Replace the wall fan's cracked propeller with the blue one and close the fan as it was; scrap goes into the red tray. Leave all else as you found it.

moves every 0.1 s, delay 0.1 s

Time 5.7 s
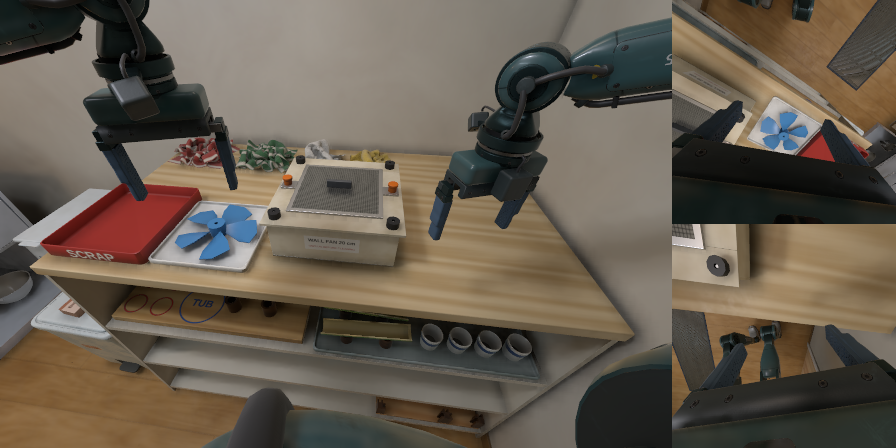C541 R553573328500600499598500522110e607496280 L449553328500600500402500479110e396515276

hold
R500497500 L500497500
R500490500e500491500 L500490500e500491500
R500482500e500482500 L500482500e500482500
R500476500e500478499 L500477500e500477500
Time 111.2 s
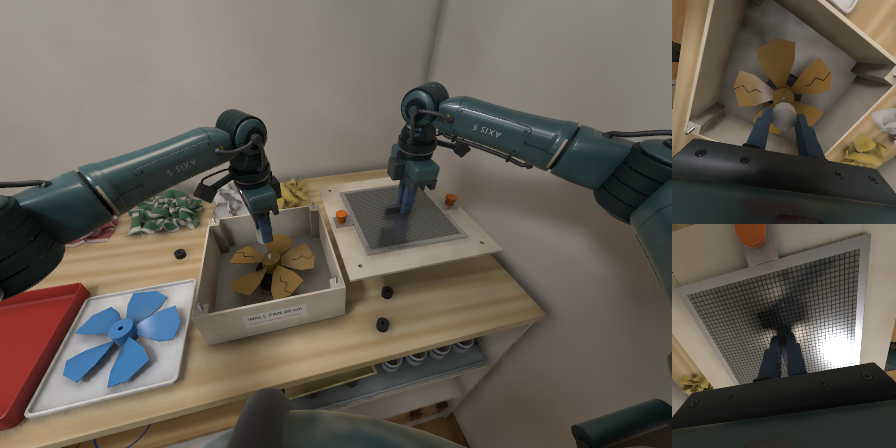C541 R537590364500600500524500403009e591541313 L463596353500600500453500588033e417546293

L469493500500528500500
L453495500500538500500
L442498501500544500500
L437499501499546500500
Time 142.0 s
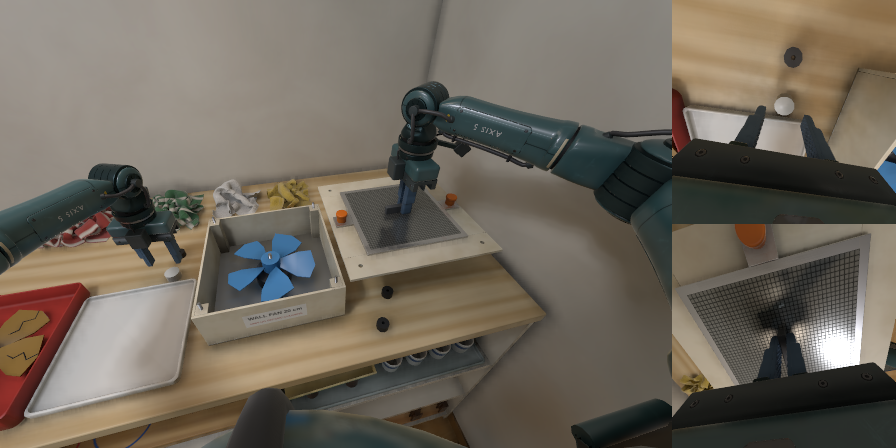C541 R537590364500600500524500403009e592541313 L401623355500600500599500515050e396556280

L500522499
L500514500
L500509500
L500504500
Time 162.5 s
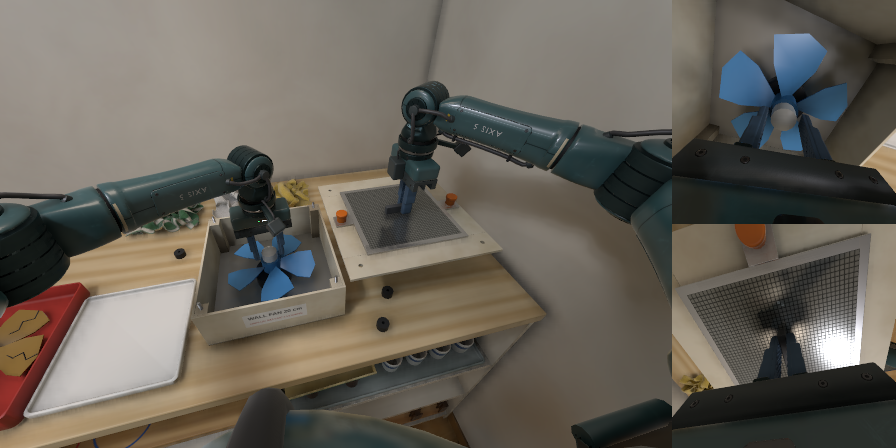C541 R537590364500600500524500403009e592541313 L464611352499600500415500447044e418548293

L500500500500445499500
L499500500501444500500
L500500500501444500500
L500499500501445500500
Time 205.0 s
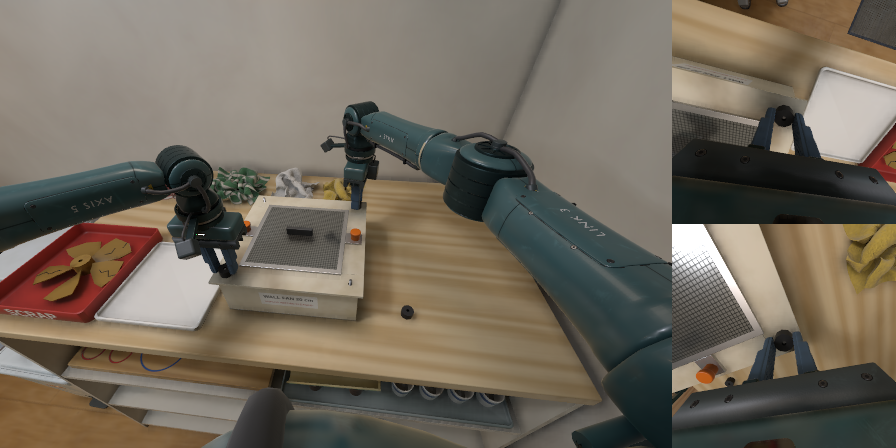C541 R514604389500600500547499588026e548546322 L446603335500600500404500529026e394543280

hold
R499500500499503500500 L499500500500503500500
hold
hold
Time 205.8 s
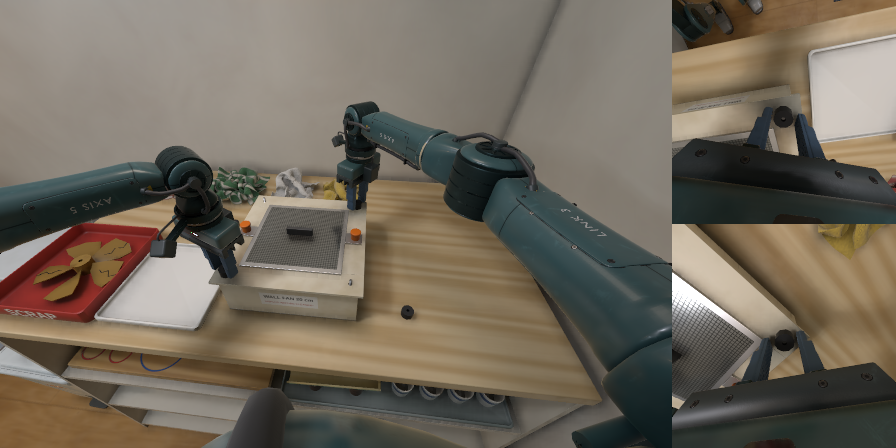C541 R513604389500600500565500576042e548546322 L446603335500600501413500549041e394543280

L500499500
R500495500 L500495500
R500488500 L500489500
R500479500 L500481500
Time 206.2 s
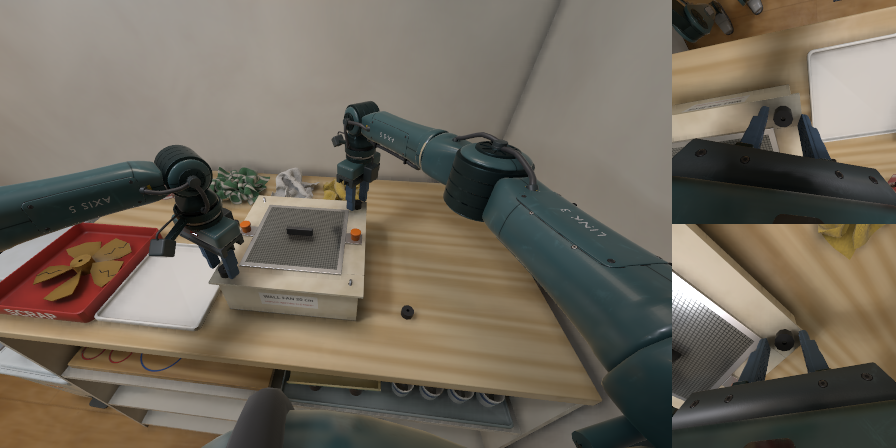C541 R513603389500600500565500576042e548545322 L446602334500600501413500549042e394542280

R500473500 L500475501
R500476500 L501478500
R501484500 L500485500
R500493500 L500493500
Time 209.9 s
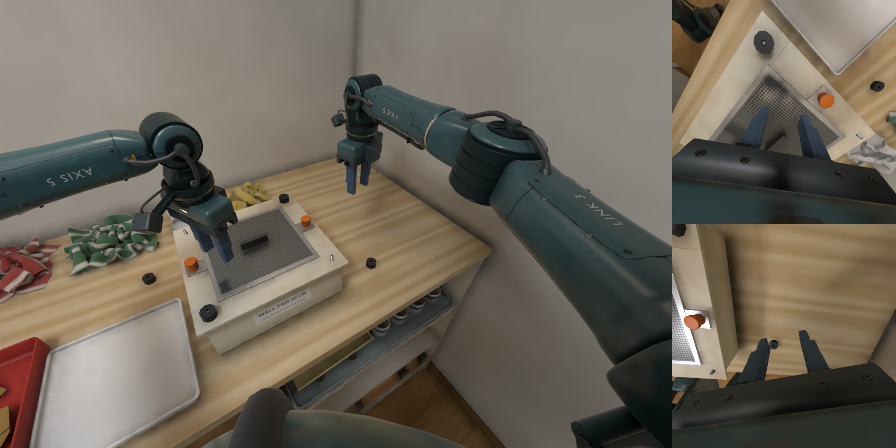C541 R514592389500600500565500576042e548540322 L446591335500600501413500550042e394538280

R501500497500493500500 L495500502500492500500
R503501493500484500500 L488501504500482500500
R506501487500472500500 L479501506500469500500
R507501482500462500500 L471501508500458500500
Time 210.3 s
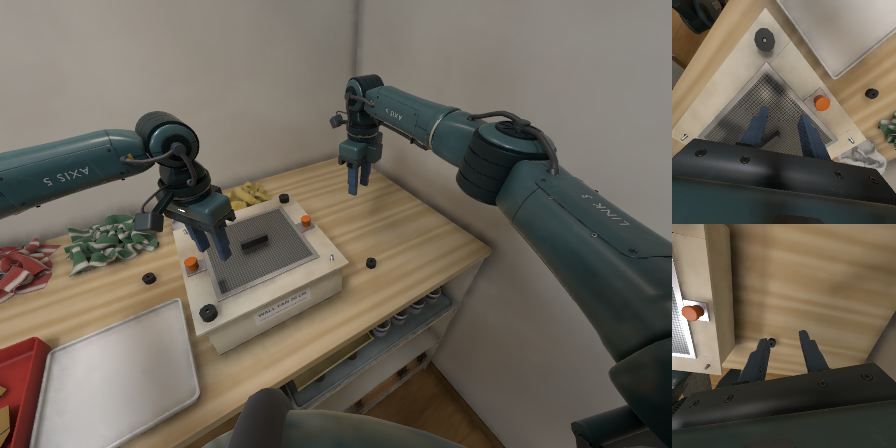C541 R514592387500600500551500586042e556540322 L443592336500600500405500532042e392538279

R508502479500456500500 L465501510500451500500
R508502478500453500500 L464502511500447500500
R508502478500452500500 L464502511501446500500
R508502478499452500500 L464502510501447500500
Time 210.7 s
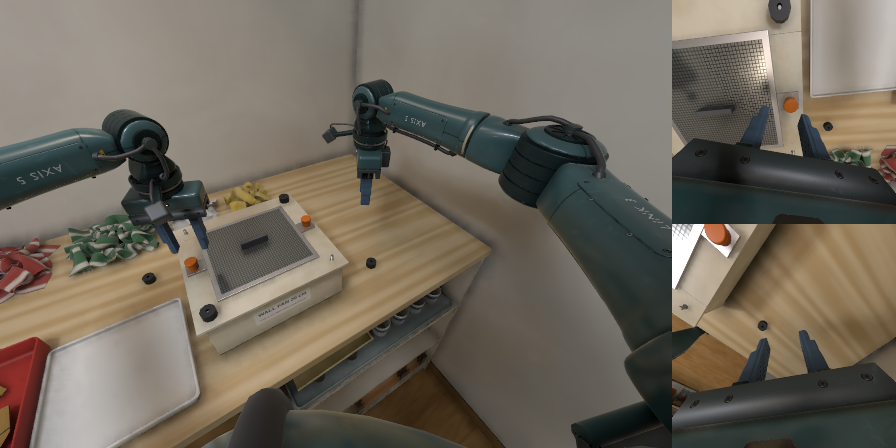C541 R518593377500600501486499599042e570541321 L428592340500600500409500459042e388539275

R508502478499452499500 L464501510500447500500
R508502478500452499500 L464501511500447500500e498497498
R508502479500452500500 L464502511501446500500
R508503481500453500500 L464502510501446500500
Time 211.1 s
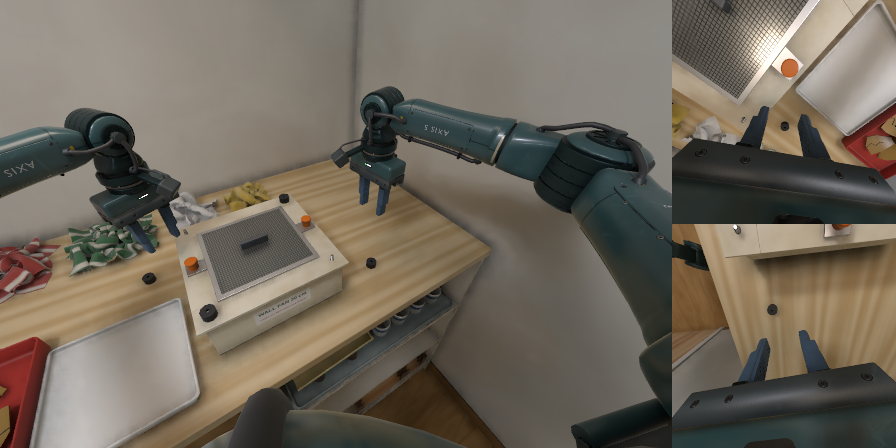C541 R522594368500600500423500564042e580542318 L412593345500600500467500406042e387538274

R506508485500452500500 L464502510500447500500
R504513490499452499500 L464502511500447501500
R502518495499452499500 L466503511500447501500
R501521498500452500500 L470507509501447501500
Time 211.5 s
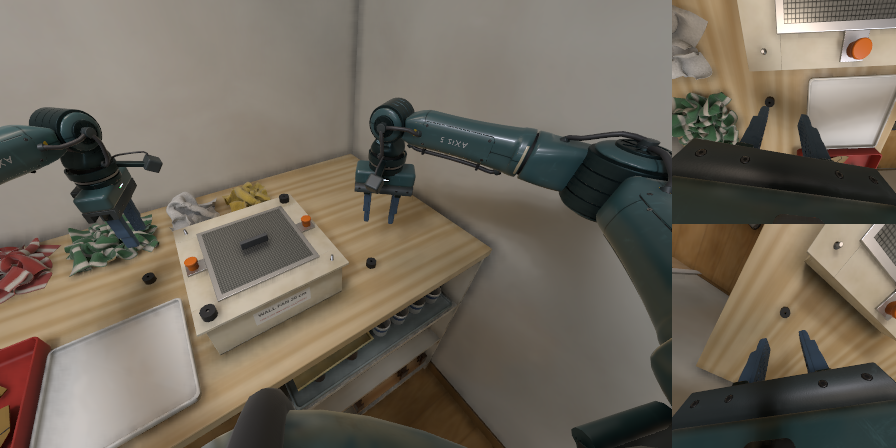C541 R524598362500600500400500497042e584544317 L396594350500600500546500411042e388539275

R500522500500452500500 L479515506501447501500
R500522500500452500500 L488523503501446500500
R500522501500452500500 L495530502501447500500
R501521501500454500500 L498533501500449501500
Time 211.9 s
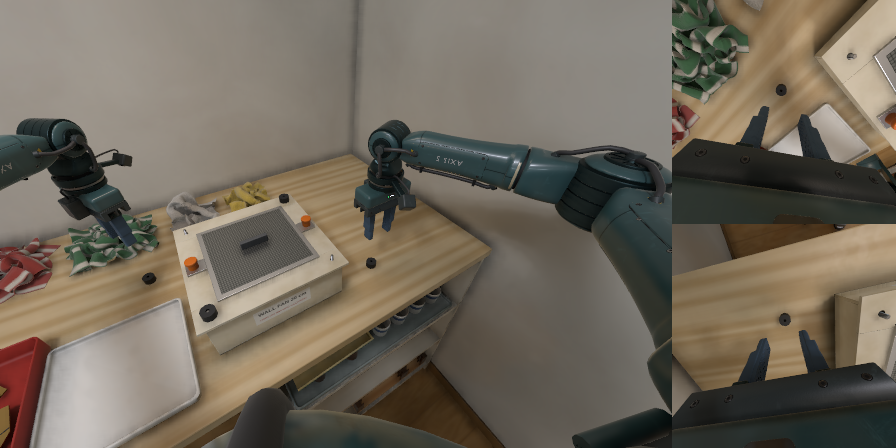C541 R524607362500600500427500431042e584548316 L388602352501600500596500473042e390544277

R500519500500462500500 L500530500500456501500
R499516500500472500500 L500525500501466500500
R499510500501483500500e498500501 L500516500501480500500
R500505500 L500508500500491500500
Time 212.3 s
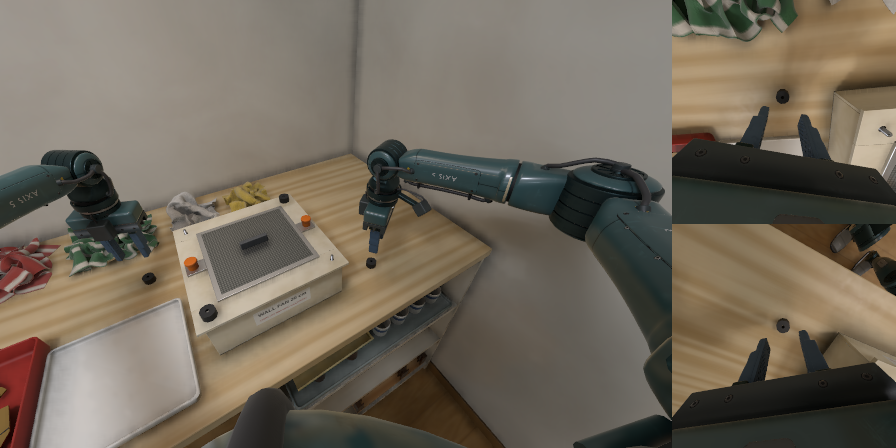C541 R524615362500600500470500405042e583550316 L388614352500600500595500531042e391549278

R501502500500499500500 L501502500
L501501500
hold
hold
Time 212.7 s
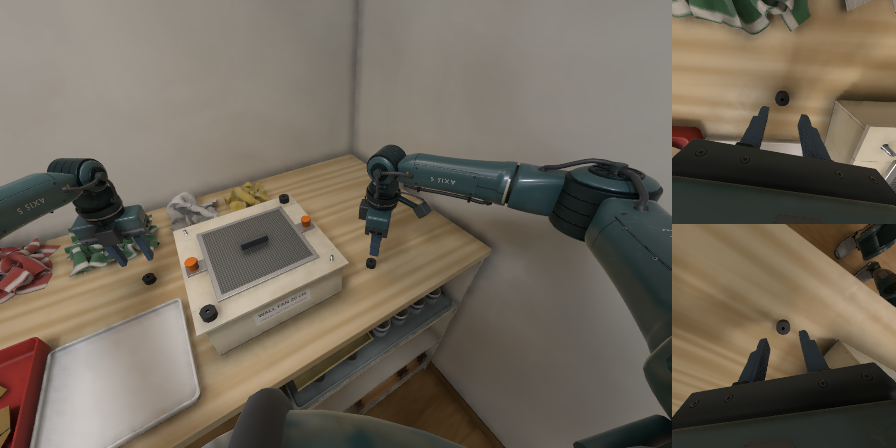C541 R524616362500600500473500404042e583551316 L388615352500600500594500535042e392549278

hold
R499505500 L500506500
R498513501 L499513500
R497522502 L498522500
R497528503 L497527501
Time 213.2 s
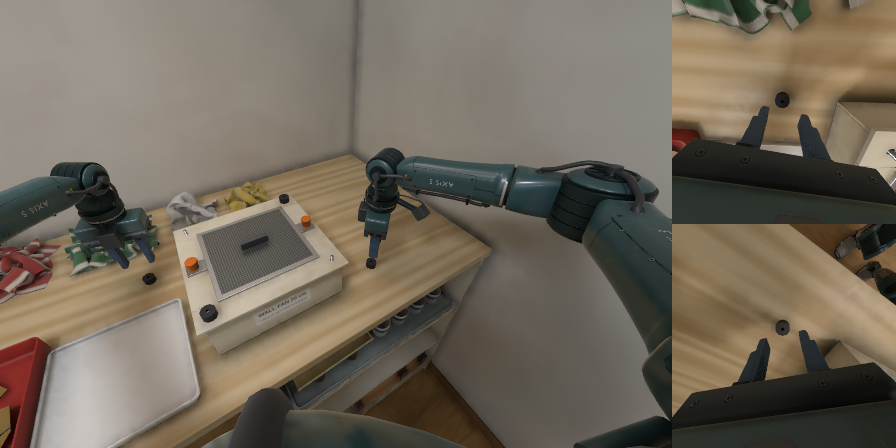C541 R523620362500600500473500404042e582553317 L388619352500600500594500535042e393552279

R498527502 L498527501
R499523501 L499522501
R500515501 L499515500
R500509500 L500509500
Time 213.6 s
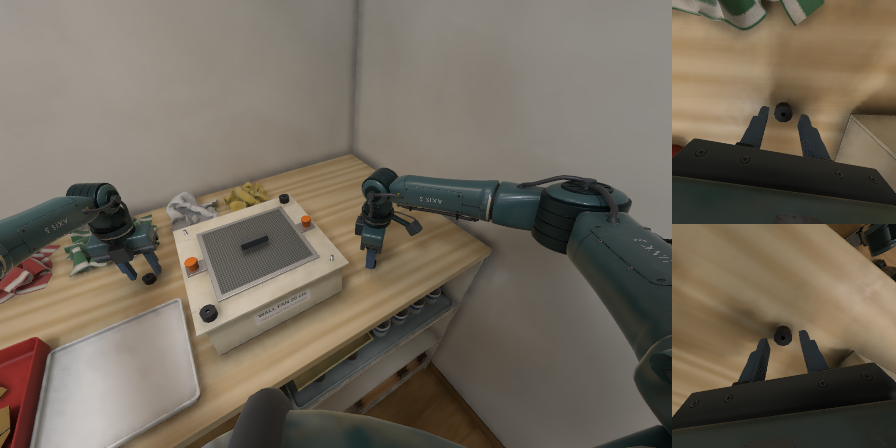C541 R523631363500600500473500404042e579558317 L387630353500600500594500535042e397557280

hold
hold
R500500500500500500460 L500500500500500500460
R500500500500500500460 L500500500500500500460
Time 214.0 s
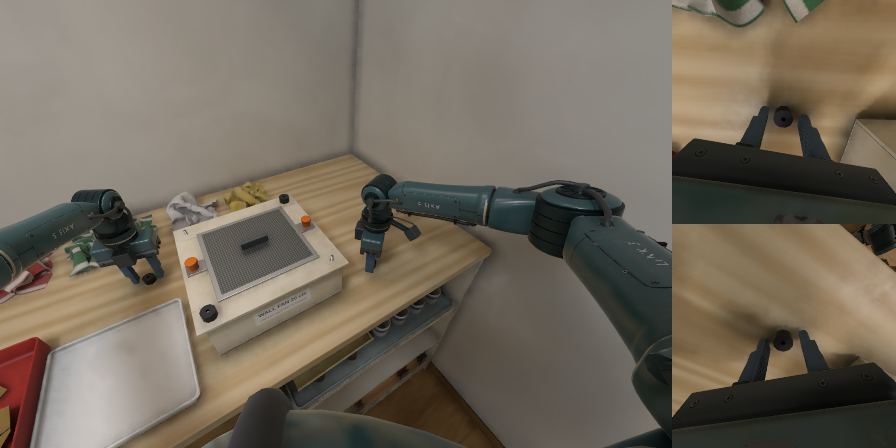C541 R523633363500600500473500404042e579558317 L387632353500600500594500535042e397558280

R500500500500500500460 L500500500500500500460
hold
hold
hold
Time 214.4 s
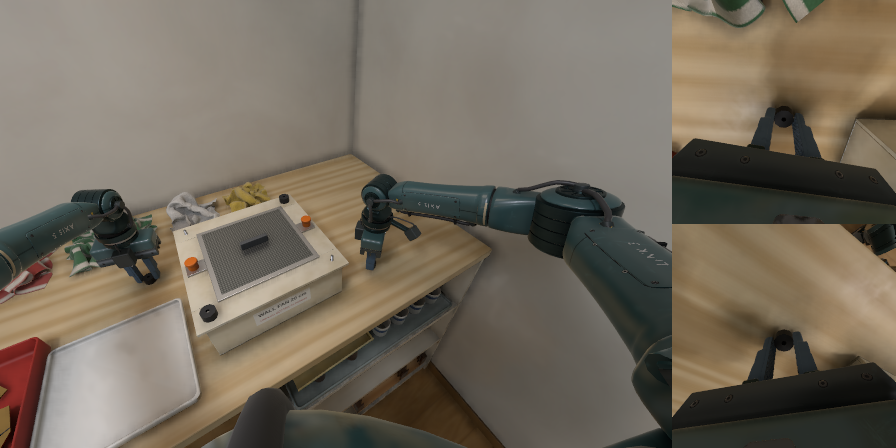C541 R523633363500600500473500404025e579558317 L387632353500600500594500535026e397558280

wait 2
R500495500 L500496500
R500487500500499500500 L500490500
R500474500500497500500 L500479500
R500463500500494500500 L500469500500497500500
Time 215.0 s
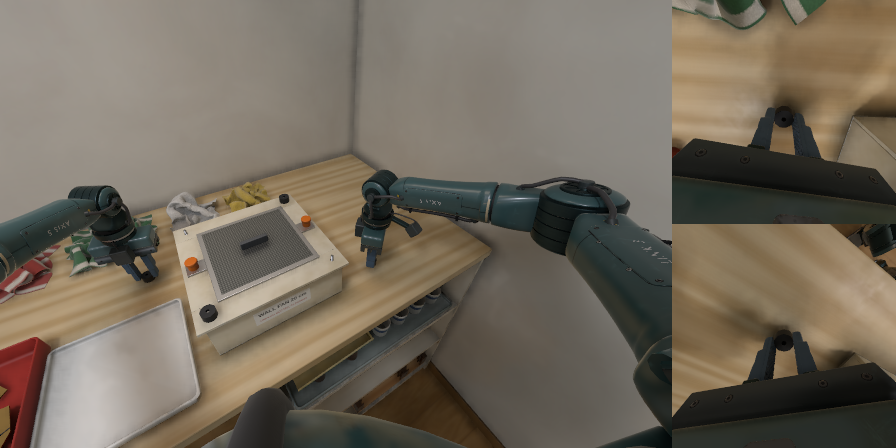C541 R523627363500600500475500403025e580555317 L387627353500600500594500535026e395555279

R500458500500483500500 L500463500500489500500
R500459500500471500500 L500461500500480500500
R500463500500460500500 L500463500500469500500
R500467500500452499500 L500466500500461500500
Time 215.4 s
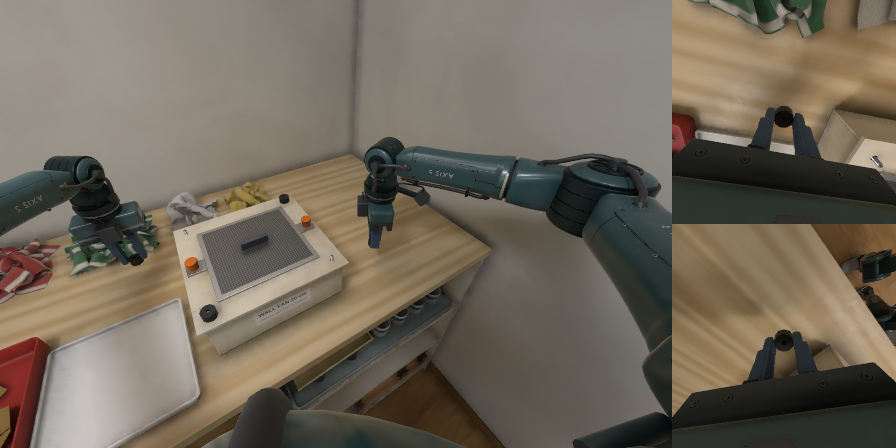C541 R523609363499600500515501401025e583548317 L387610353500600500579500561026e391547278

R500469500500449499500 L501468500500458500500e497480498
R498470498499449499500 L502469501500457500500e500481501
R494474494499448499500 L506472503500457500500
R487480490500448500500 L513478505500457500500
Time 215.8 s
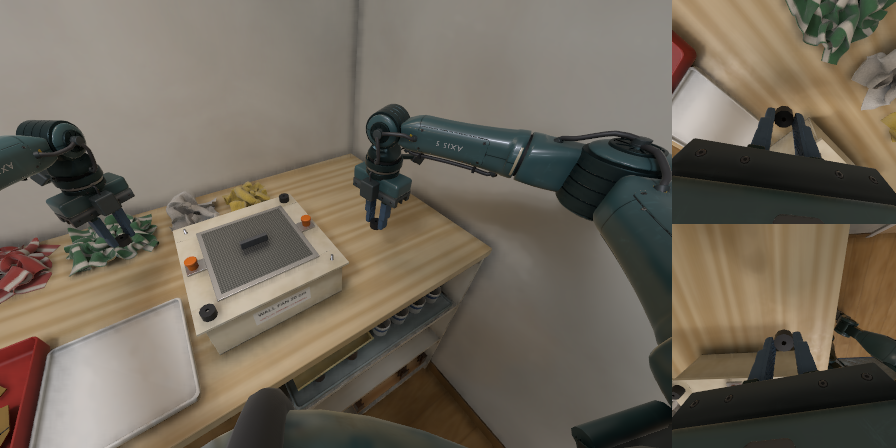C541 R521596362500600500580500440025e582542317 L388597353500600500527500596026e391540278

R482488484500449500500 L521485509500457500500
R477492480500449500500 L529489512501457500500
R474494478500448500500 L532491513501457500500
R474493477500448500500 L533492513500457500500
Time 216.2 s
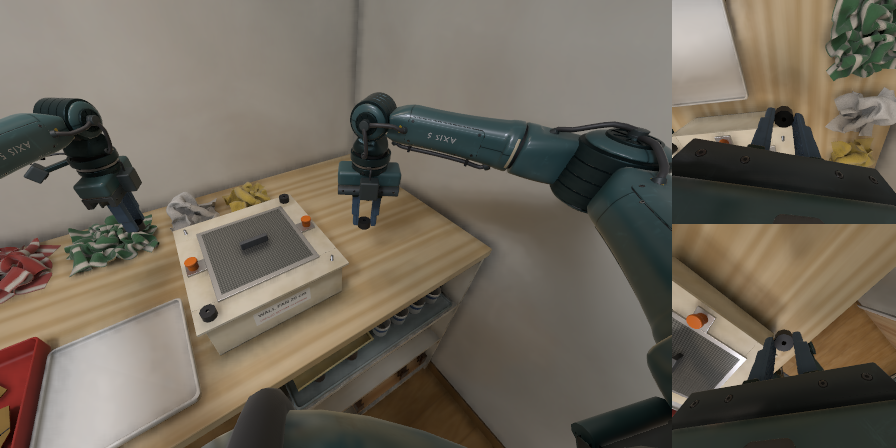C541 R512592354500600500599500514025e579540319 L399591358500600500463500593026e396537282

R474493477500449500500e486493504 L533493513500457500500
R475495477500451500500 L531493513501459500500
R479497481500459500500 L525496510501467500500
R484499486500468500500 L518499507500476500500
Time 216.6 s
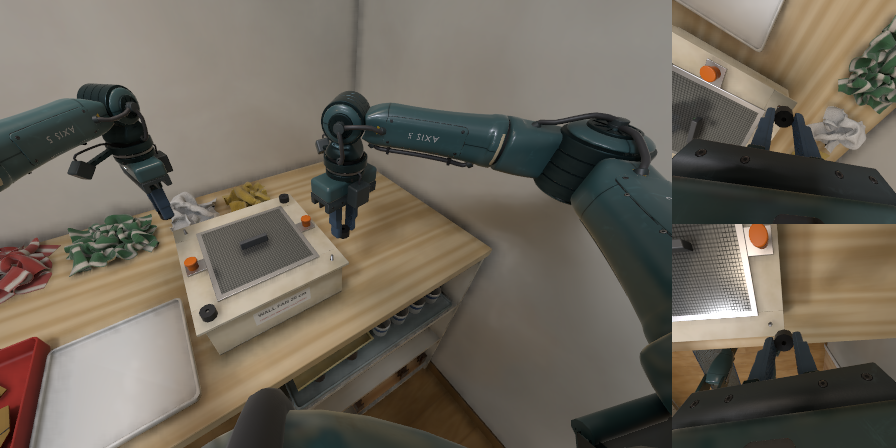C541 R502589344500600500566500575025e573538320 L413588363500600500418500557026e405536288

R491501492500481500500 L509501504500487500500
R497503497500493500500 L503502501500495500500
R499502499500498500500 L500502500
hold
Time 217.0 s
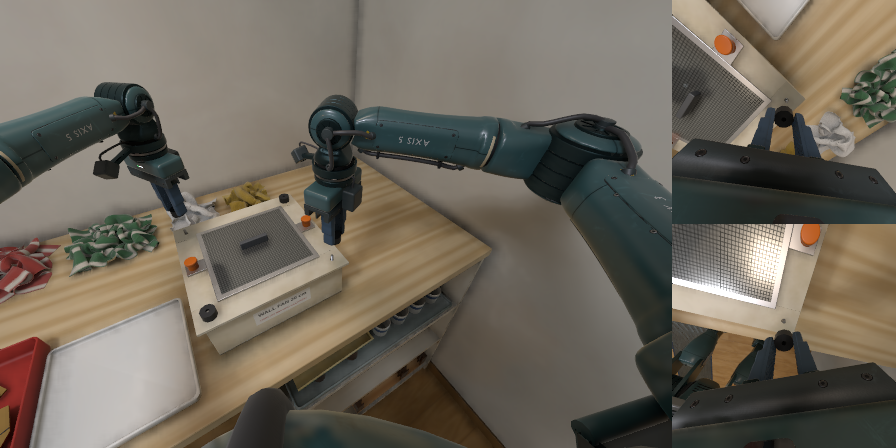C541 R499590342500600500551500586025e572539321 L415589364500600500411500547026e407536289

hold
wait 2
R500506500 L499506500
R499513501 L498513501
R499521501 L497521501
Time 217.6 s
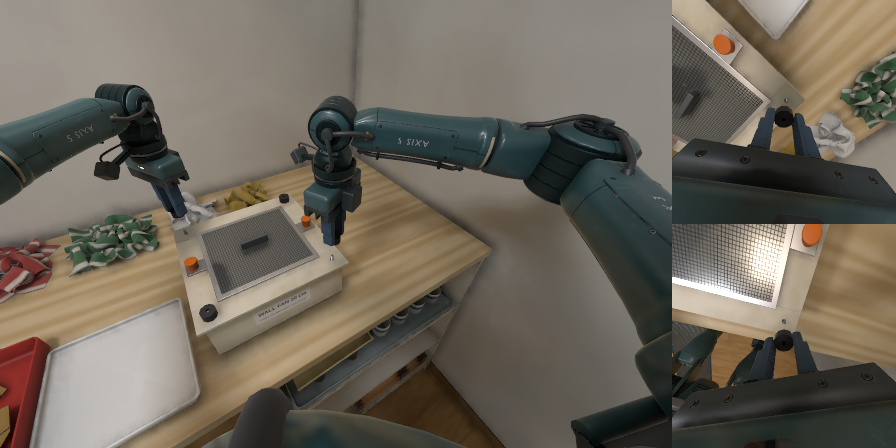C541 R499592342500600500551500586025e571540321 L415591364500600500412500547026e407537289

R499524501 L497524501
R500521500 L498521501
R500514501 L499514501
R500509500 L500509500
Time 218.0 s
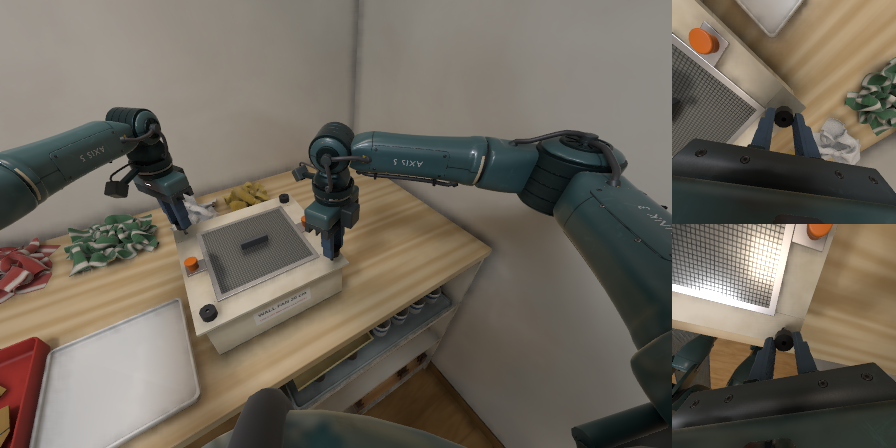C541 R499601342500600500551500586025e571544320 L414600364500600500412500547026e408542289

R500505500 L500505500
hold
R500504500499500499500
hold
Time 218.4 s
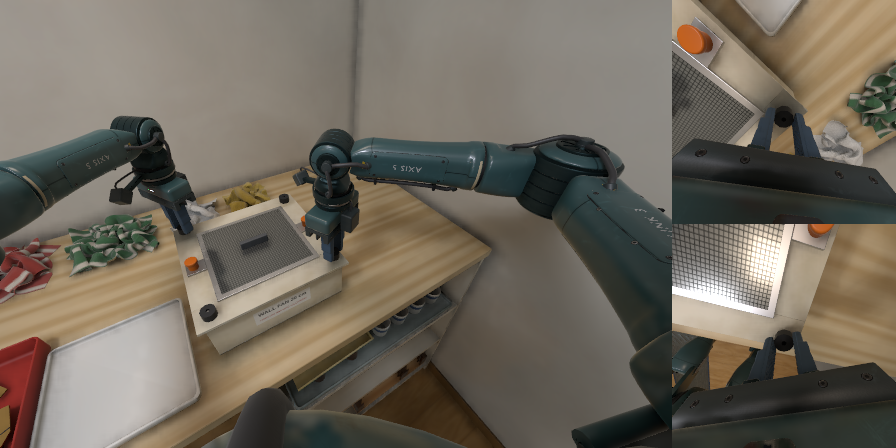C541 R499601342500600501551500586025e571544321 L414602364500600500412500547026e408543290

hold
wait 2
L500501501
hold
hold
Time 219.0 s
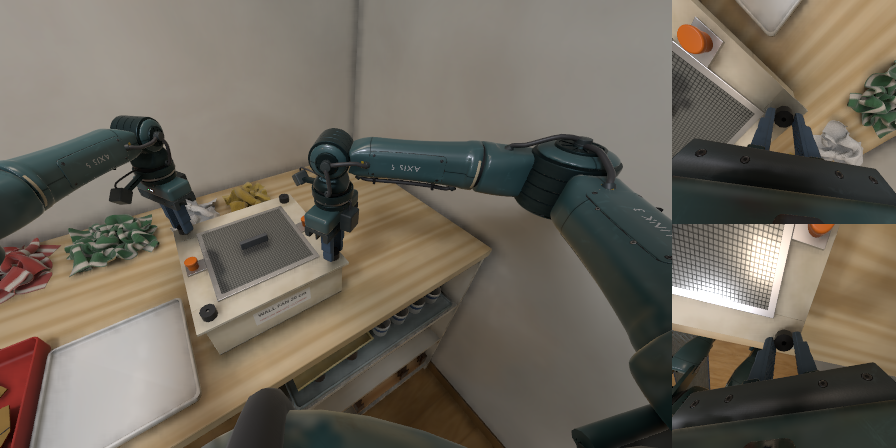C541 R499601342500600500551500586025e571544321 L414602364500600500412500547026e408543290

L500500501
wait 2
R499504501
R497503502
R497503501
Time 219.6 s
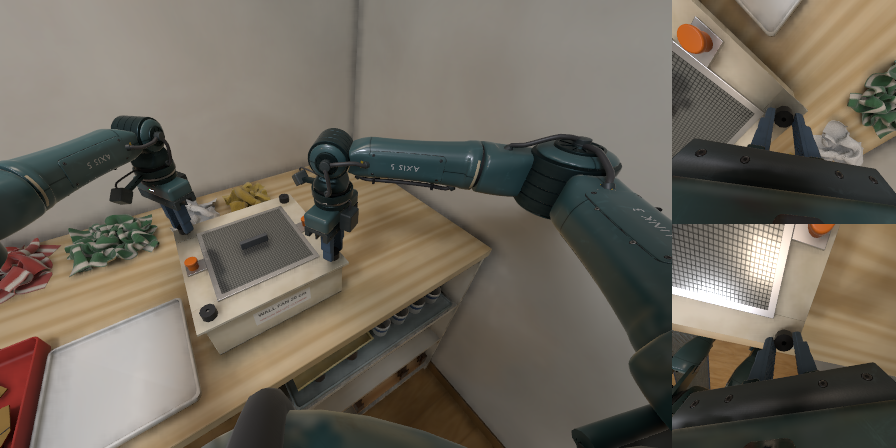C541 R498601343500600500551500586025e570544321 L414602364500600500412500547026e408543290

R498503499
R499503497
R501503496
R502503497
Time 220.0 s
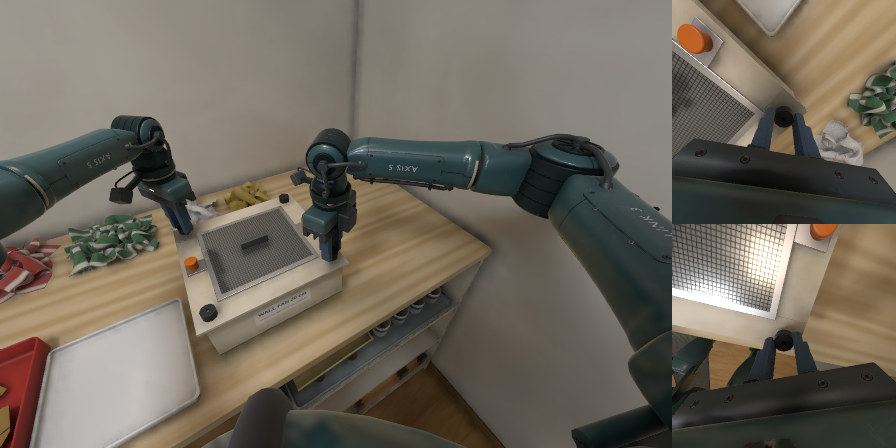C541 R498601342500600501551499586025e570544321 L414602364500600500412500547026e408542290

R503503498
R504503499
R505503500
R504503502
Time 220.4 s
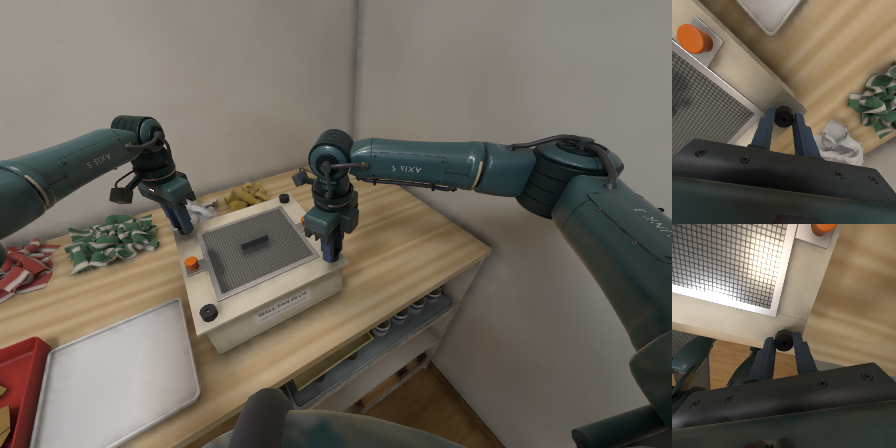C541 R499601342500600500551500586025e572544321 L414602364500600500412500547026e408542290

R503503503
R502503504
R501503504
R499503504
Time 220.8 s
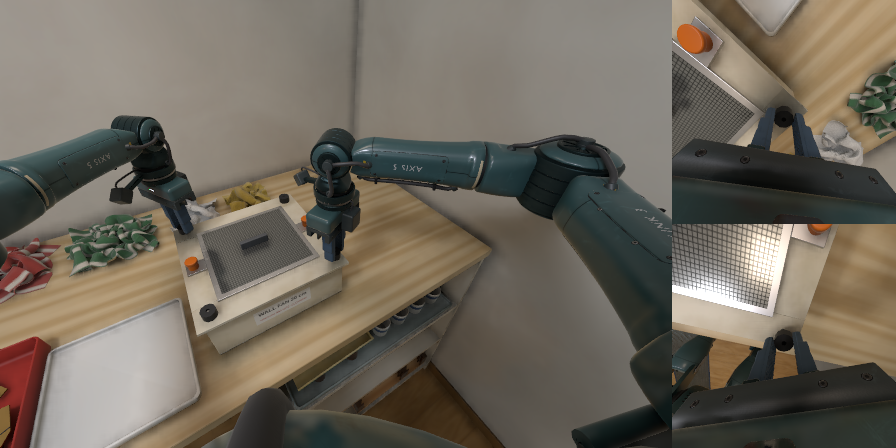C541 R499601343500600500551500586025e571544321 L414602364500600500412500547026e408543290

R498503503
R497503501
R497503500
R499503498
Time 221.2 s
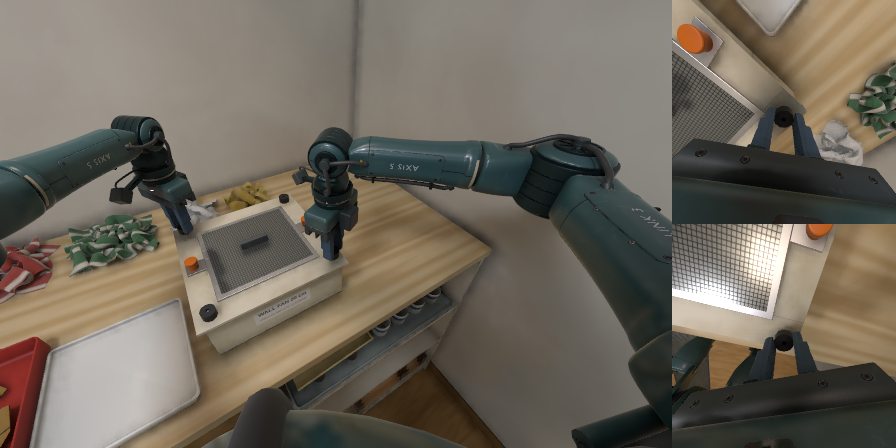C541 R498601343501600500551500586025e570544321 L414602364500600500412500547026e408542290

R501503497
R502503497
R502504497
hold
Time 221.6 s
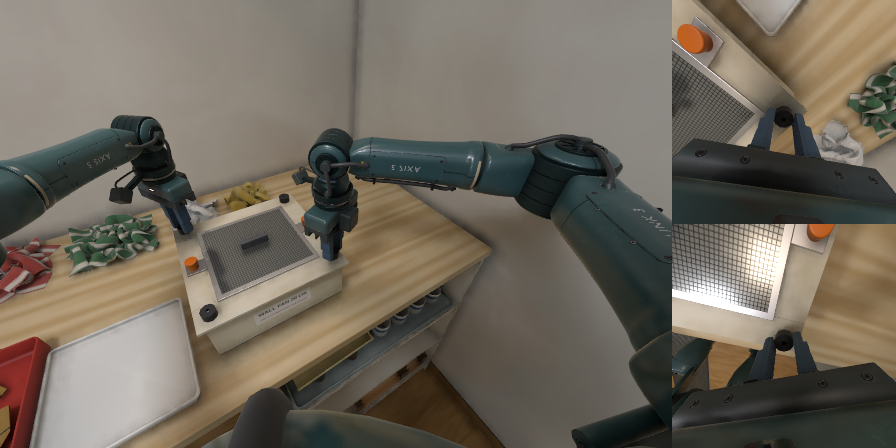C541 R498601343499600501551499586025e571544321 L414602364500600500412500547026e408542290

hold
R500504499
R498503500
R498503499
R498501496
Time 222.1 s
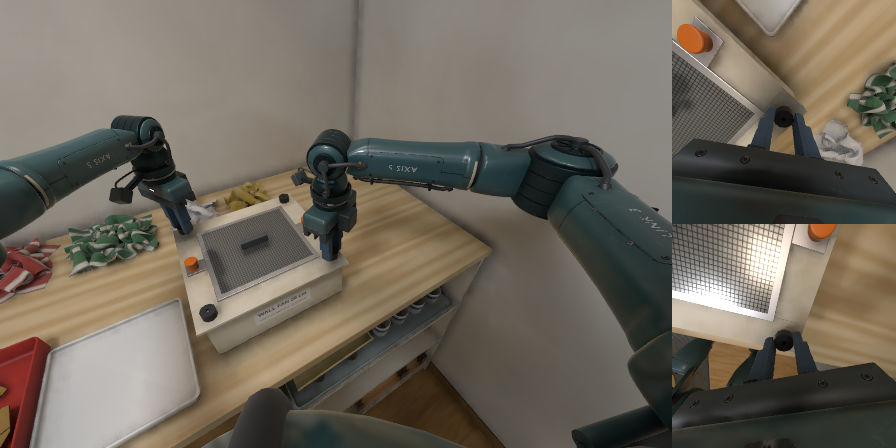C541 R498602343501600500551500586025e570545321 L414602364500600499412500547026e408542290

R499500495
R500500493
R502500493
R503500493
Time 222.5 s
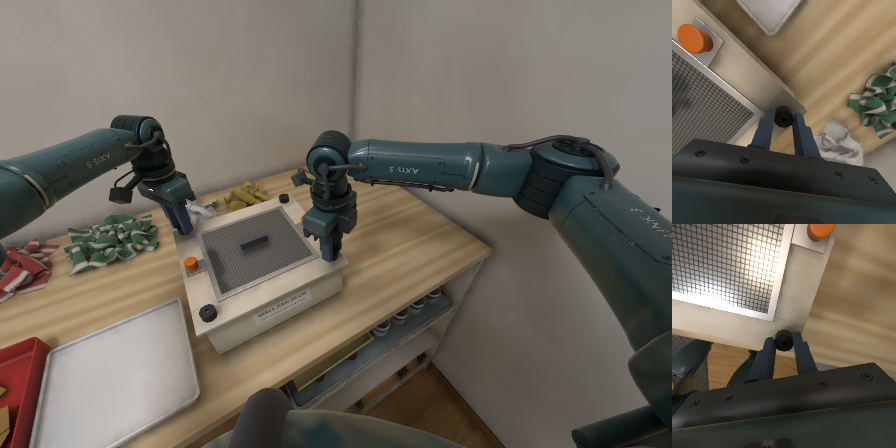C541 R498602343500600502551498586025e571545320 L414602364500600499412500547026e408542289

R505500494
R506500495
R506500497
R505500499
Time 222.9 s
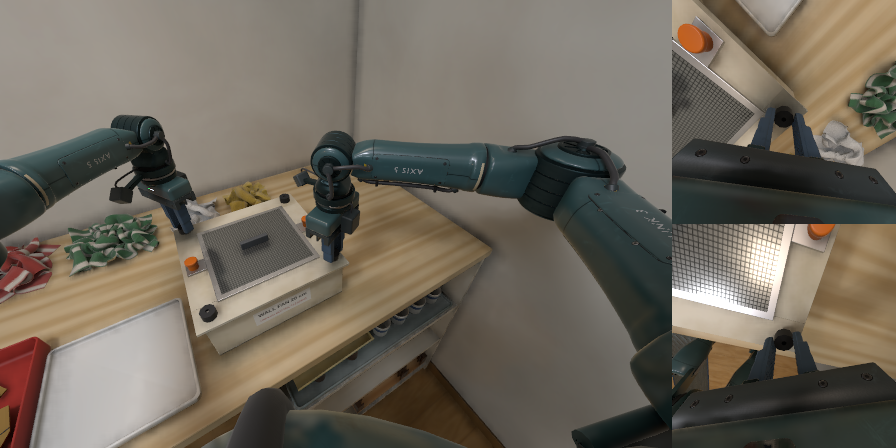C541 R499602342499600501551500586025e572545320 L414602364500600499412501547026e409542289

R504500501
R503500502
R502501503
R500501503
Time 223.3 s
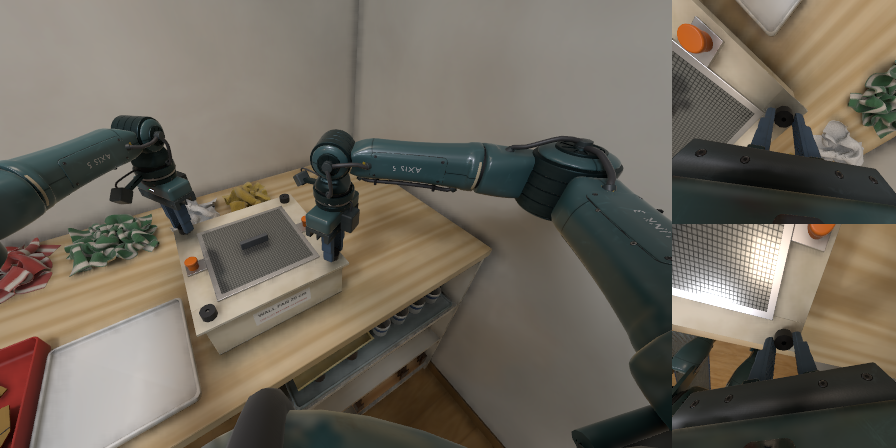C541 R499602343499600499551501586025e571545321 L414602364500600500412500547026e408542290

R499501502
R498500501
R499499499
R501499498
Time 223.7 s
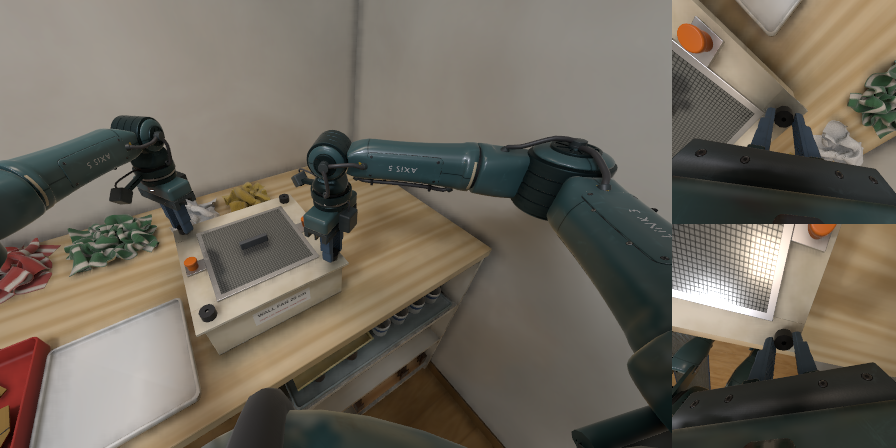C541 R498602343501600500551500586025e570545321 L414602364500600500412500547026e408542290

R502500499
R501501499
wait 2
R501503499 L500502501
R500505500 L500504501
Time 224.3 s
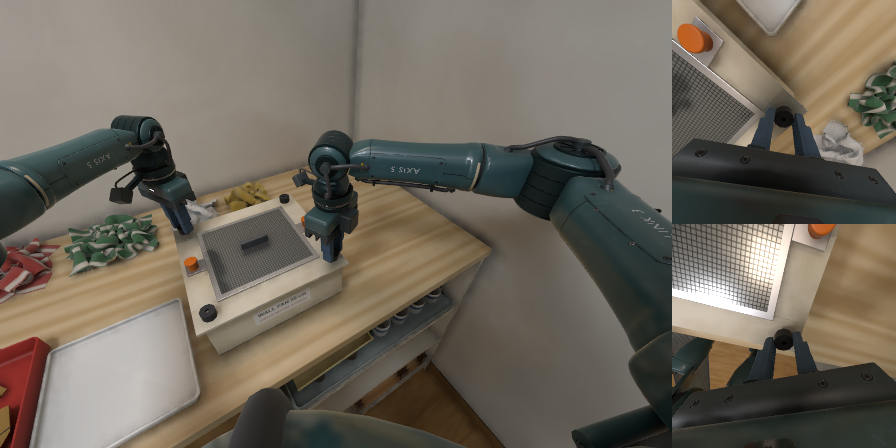C541 R499602343500600500551500586025e571545321 L414602364500600500412500547026e408543290

R500506500 L500506501
R500505500499504500500 L500505501501504500500
R500504500500524500500 L500504501500524500500
R500504500500546500500 L500504501500546500500
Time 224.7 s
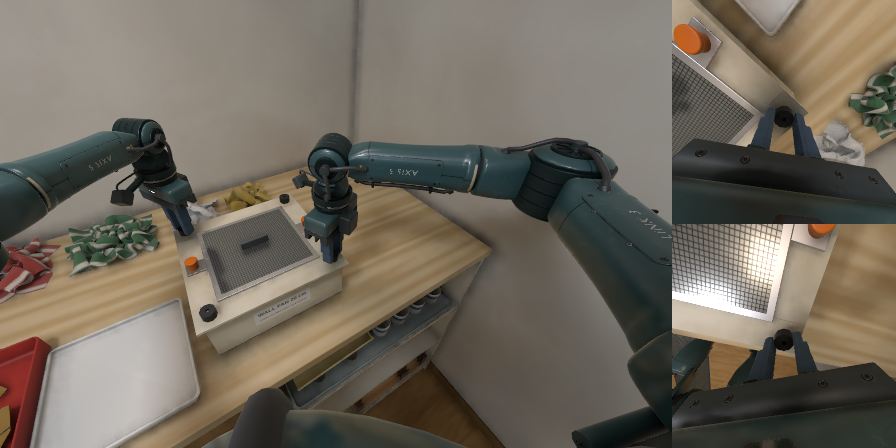C541 R498603343500600500557500582025e570546321 L414603365500600500415500553026e408543290

R501504500500556500500 L500504501500556500500
R501505500499558501500 L500504501499558500500
R501505500499558501500 L500504501499558500500
R501505501500558500500e500500500 L500504501499558500500
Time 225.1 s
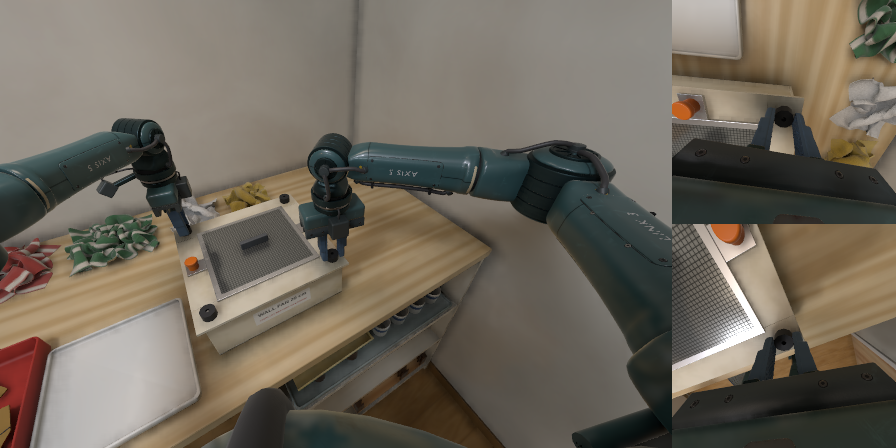C541 R498603343499600500599501515025e571547321 L414603365500600500480500598026e408543290

R501505501500558499500 L500504500499559500500
R502504500499559499500 L500504500499559500500
R502504500499559500500 L500504500499558501500
R502504500500559500500 L500504500499558501500
